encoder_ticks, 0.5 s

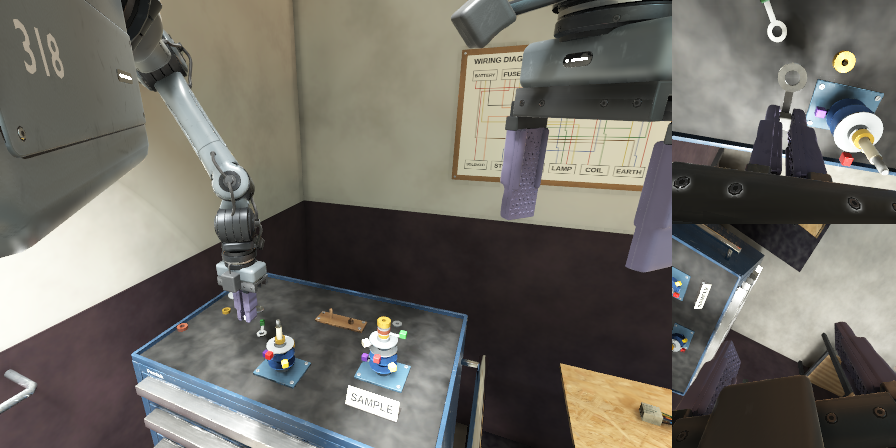R joints 147 6 -138 122 -30 32 -162, 387 -64 455, 0 0 -100, 0 -100 0, 94. L joints 50 91 -114 118 -28 -24 -30, 158 457 107, 0 0 -100, 75 -66 0, 11. Torso joints 768. Base. Camera 149 -244 542, 28 90 -33, 95 -31 -3
3722,2112,473,3435,1710,2407,207,94,2616,3086,747,3385,1728,1776,1710,11,768,0,0,2048

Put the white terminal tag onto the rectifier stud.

3722,2112,473,3435,1710,2407,207,94,2646,3017,817,3530,1554,1648,1767,0,768,0,0,2048
